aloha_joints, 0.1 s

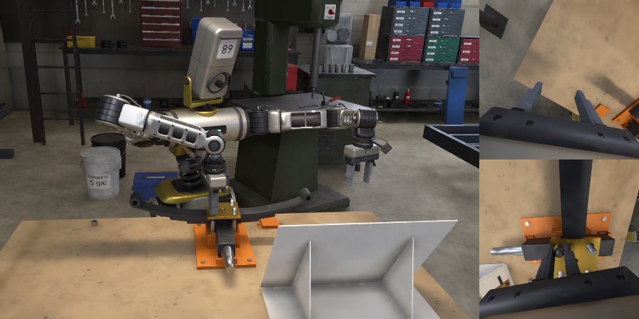R joints 121 31 -117 110 -67 73 168, 395 -107 136, 0 0 -100, -99 15 0, 18. L joints 101 63 -87 88 -85 103 -152, 460 379 181, 0 0 -100, 5 -100 0, 64. Torso joints 388. Base. Camera 1520 -584 720, -85 42 -33, 43 90 3
[1.762, 1.107, -1.511, 1.533, -1.492, 1.805, -2.650, 0.58, 2.119, 0.542, -2.045, 1.922, -1.172, 1.268, 2.928, 0.17, 0.388, 0.000, 0.000, 0.000]

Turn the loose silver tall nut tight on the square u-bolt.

[1.792, 1.093, -1.494, 1.511, -1.482, 1.850, -2.654, 0.58, 2.124, 0.538, -2.046, 1.922, -1.172, 1.274, 2.938, 0.27, 0.388, 0.000, 0.000, 0.000]
